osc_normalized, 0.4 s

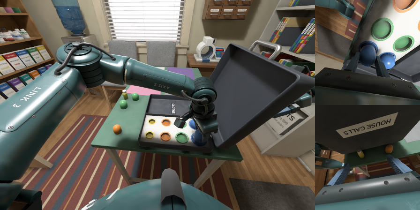R 479 -358 138, 1 77 -63, 100 -1 0, 110. L 381 -141 62, 7 -26 -96, 96 28 -1, 44. Base. Head 6 40. Camera 114 8 420, 76 7 -65, 10 -100 0

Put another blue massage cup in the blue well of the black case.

[0.000, 0.000, 0.000, 0.000, 0.000, 0.000, -1.00, -0.001, -0.001, -0.029, 0.000, 0.000, 0.000, 0.22, 0.000, 0.000, 0.000, 0.000, 0.000]
